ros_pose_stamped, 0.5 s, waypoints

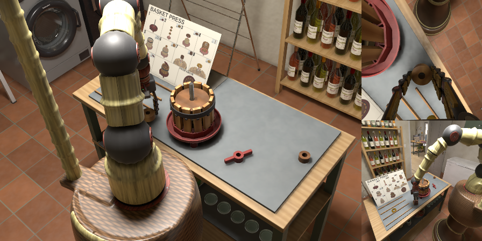R 488 296 71, 0 0 -100, -74 67 0, 56. Base. Camera -533 -540 1315, 59 39 -71, 49 -87 -7
pose: {position: {x: 0.4885, y: 0.2957, z: 0.0706}, orientation: {x: -0.406, y: 0.914, z: -0.001, w: 0.001}}
gripper: {position: 0.0558}
base: {forward: 0.0000, left: 0.0000, turn_left: 0.000}

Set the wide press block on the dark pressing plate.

pose: {position: {x: 0.5036, y: 0.2517, z: 0.2125}, orientation: {x: -0.406, y: 0.914, z: -0.001, w: -0.001}}
gripper: {position: 0.0460}
base: {forward: -0.0001, left: -0.0002, turn_left: 0.000}
